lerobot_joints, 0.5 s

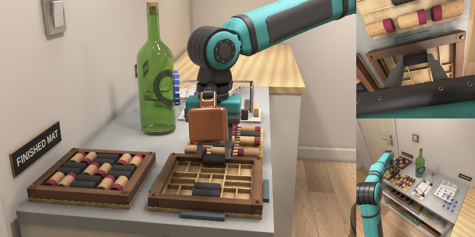R joints -49 23 81 0 75 -53, 600 616 52, 0 0 -100, -98 -21 0, 49. Camera 338 1398 405, 38 -87 -32, -92 -39 -3
{"j1.pos": -48.7, "j2.pos": 22.7, "j3.pos": 81.4, "j4.pos": 0.2, "j5.pos": 75.5, "j6.pos": -53.5, "grip.pos": 45}

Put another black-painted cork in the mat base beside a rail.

{"j1.pos": -48.7, "j2.pos": 22.9, "j3.pos": 82.3, "j4.pos": 0.2, "j5.pos": 74.4, "j6.pos": -53.5, "grip.pos": 35}
